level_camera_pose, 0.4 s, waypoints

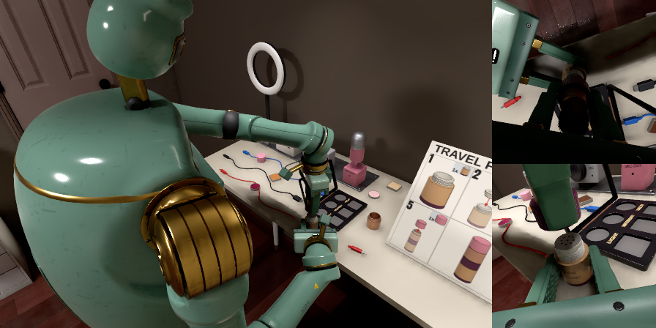R 132 677 675, 7 27 96, 100 0 -7, 37. L 133 605 678, -1 100 0, -15 0 99, 37. Base. Camera 704, -5 56 83, 100 9 0
R533669419507527596600500493037 L533651420499600500485500599037 B500500500

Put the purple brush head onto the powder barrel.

R533670419507527596600500493000 L533656420500600499485501599027
